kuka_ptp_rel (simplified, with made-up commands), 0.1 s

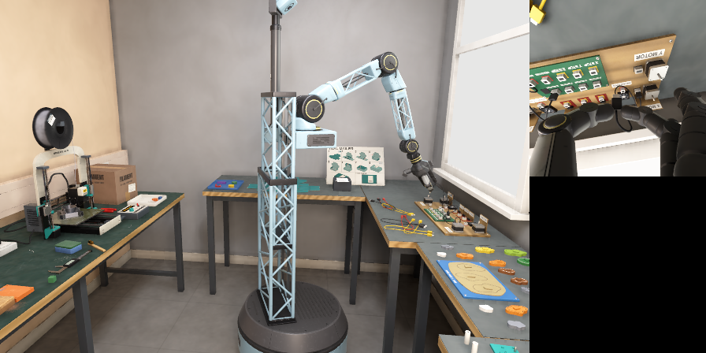R joints -11 59 -9 108 13 -15 -64, 798 -6 132, 49 -13 -86, 49 86 15, 9, tips 0 -18 158, 30 100 173, 0 15 161, -30 101 174. Torso joints 738. Base. Camera -505 -1774 635, 19 96 -21, 98 -19 0

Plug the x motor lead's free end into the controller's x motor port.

PTP_REL {A1 1.83, A2 2.02, A3 0.09, A4 0.25, A5 -3.91, A6 -6.81, A7 -1.12}
GRIP(0.0)
